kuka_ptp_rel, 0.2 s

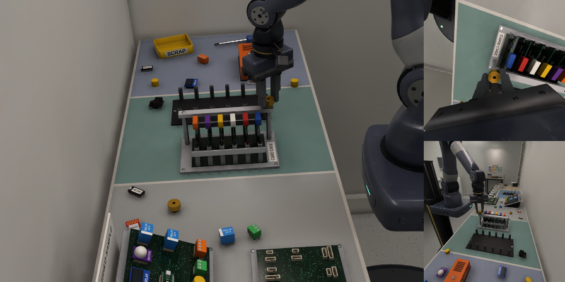R joints 23 23 108 0 48 -151, 380 -137 124, 0 0 -100, 79 61 0, 26. Torso joints 541. Base. Camera 379 1044 865, 10 -80 -59, -100 -7 -7

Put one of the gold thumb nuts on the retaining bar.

PTP_REL {A1 -0.03, A2 0.00, A3 0.00, A4 -0.04, A5 -0.01, A6 23.15}
GRIP(0.0)
